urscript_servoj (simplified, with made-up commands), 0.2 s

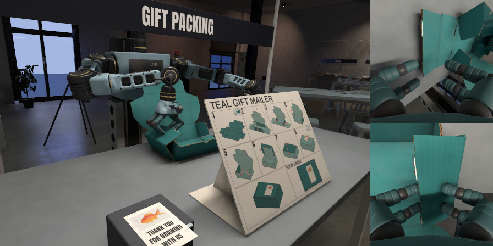R joints 75 33 -74 97 76 -102 152, 483 -131 75, 1 -8 -100, -2 -100 8, 30, tips 19 -23 109, 19 23 109, -19 23 108, -19 -23 109. L joints 61 71 -68 92 122 -72 102, 475 263 63, 2 -67 -74, 2 -74 67, 38, tips 19 27 112, 19 -27 111, -19 -27 112, -19 27 111. Torso joints 601. Base. Camera 1175 -595 349, -75 61 -26, 62 78 3
right: servoj([1.3151, 0.5797, -1.2976, 1.6873, 1.3179, -1.7881, 2.6471])
right: rq_move(187)
right: set_thumb([0.019, -0.023, 0.109])
right: set_index([0.019, 0.023, 0.109])
right: set_middle([-0.019, 0.023, 0.108])
right: set_ring([-0.019, -0.023, 0.109])
left: servoj([1.0596, 1.2308, -1.1869, 1.5993, 2.1227, -1.2537, 1.7813])
left: rq_move(168)
left: set_thumb([0.019, 0.027, 0.112])
left: set_index([0.019, -0.027, 0.111])
left: set_middle([-0.019, -0.027, 0.112])
left: set_ring([-0.019, 0.027, 0.111])
set_torso([0.601])
set_base([0.000, 0.000, 0.0000])

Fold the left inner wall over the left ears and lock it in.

right: servoj([1.3086, 0.5807, -1.3004, 1.6865, 1.3143, -1.7789, 2.6462])
right: rq_move(177)
right: set_thumb([0.019, -0.026, 0.111])
right: set_index([0.019, 0.028, 0.113])
right: set_middle([-0.019, 0.029, 0.114])
right: set_ring([-0.019, -0.026, 0.111])
left: servoj([1.0610, 1.2284, -1.1870, 1.6010, 2.1208, -1.2531, 1.7861])
left: set_thumb([0.019, 0.027, 0.111])
left: set_middle([-0.019, -0.028, 0.111])
set_base([0.000, 0.000, -0.0003])
